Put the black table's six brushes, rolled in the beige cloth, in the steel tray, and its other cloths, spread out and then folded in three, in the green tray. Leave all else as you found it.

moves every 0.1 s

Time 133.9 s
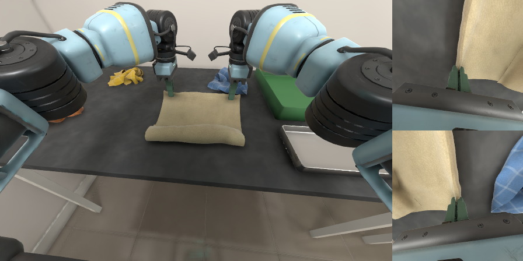C546 R534570360500600500510500599002e555525287 L475569366500600500490500401002e438524300 E506546

R500482495 L500482495
R500488496 L500487496
R500494498 L500494498
hold
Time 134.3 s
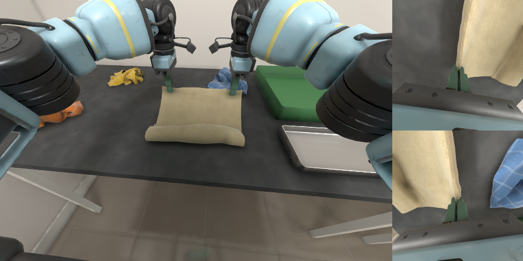C546 R534566359499600500511500599002e557522286 L475565365500600500489500401002e436521299 E506546

R500500500 L500500500
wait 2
R499490494 L499490494
R499480487 L499479487
R499470480 L498470480
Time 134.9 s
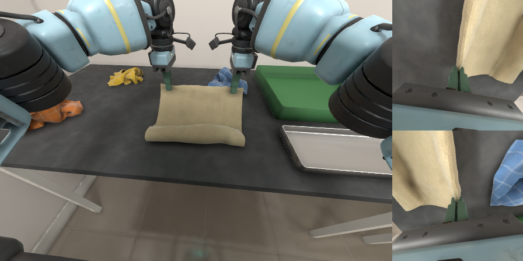C546 R533561356500600501511499599002e562519285 L475560362500600500490500401002e433518298 E506546

R498467475 L498467475
R497468472499500500500 L497468472
R497473470 L497473470
R497477468e523481488 L497477468e478483489
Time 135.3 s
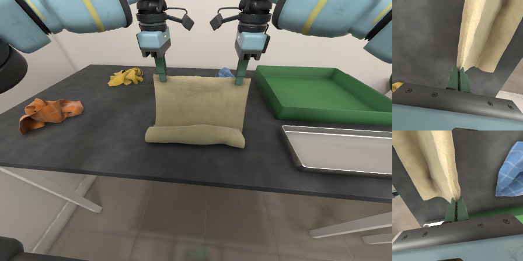C546 R532548345500600500511500599002e573510281 L474547351500600501490501401002e423510295 E506546

R497481466 L497480467e478484488
R497485464 L497485465
R497489464 L497489464
R497493464 L496493464
